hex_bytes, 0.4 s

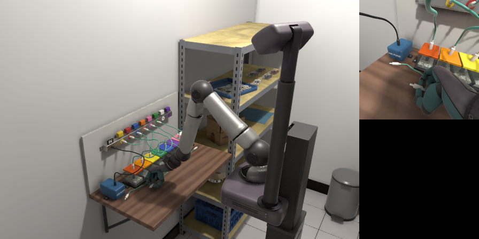R -136 978 1347, -25 89 -39, -84 0 55, 0, tips 18 35 106, 19 55 107, 7 44 63, -10 42 56, -22 42 51. Base. Camera 1854, 0 41 91, 100 0 0

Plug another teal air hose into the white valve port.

8C35894547497329F1FFB7FC7D681E7F881E8178008008007F48097F6800800800800800800
